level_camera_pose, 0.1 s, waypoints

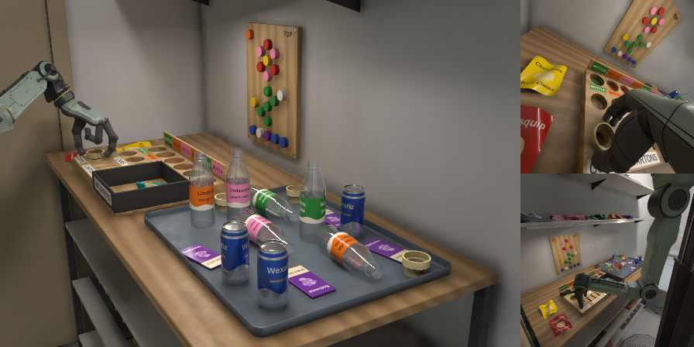R -510 461 1670, 1 100 -1, 100 -1 0, 63, tips 20 14 149, 31 97 150, 8 97 150, -13 51 71. Base. Camera 523, 0 31 95, 100 0 0
R373615667501600499600499500063t500500500i500500500m500500500r500500500 B500500500

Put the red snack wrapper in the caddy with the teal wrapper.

R373614667500600500600500500066i500502500m500501500r500499506 B501500500
